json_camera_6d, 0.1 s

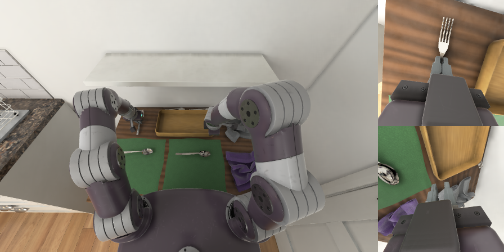R 129 17 733, 15 23 96, 1 -97 23, 18. L -313 -32 869, -1 24 97, 100 -2 2, 7. Base. Head 0 52. Camera 692, 0 -61 -79
{"right": {"position": [0.129, 0.017, 0.733], "rotation": [-0.989, 0.023, 0.144, 0.011, -0.972, 0.233], "gripper": 0.018}, "left": {"position": [-0.313, -0.032, 0.869], "rotation": [-0.022, -0.969, 0.244, 1.000, -0.018, 0.018], "gripper": 0.007}, "base": [0.000, 0.000, 0.000], "head": [0.001, 0.908]}

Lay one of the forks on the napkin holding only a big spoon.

{"right": {"position": [0.129, 0.017, 0.733], "rotation": [-0.989, 0.023, 0.144, 0.011, -0.973, 0.233], "gripper": 0.018}, "left": {"position": [-0.313, -0.021, 0.842], "rotation": [0.018, -0.965, 0.262, 1.000, 0.016, -0.009], "gripper": 0.005}, "base": [0.000, 0.000, 0.000], "head": [0.001, 0.908]}
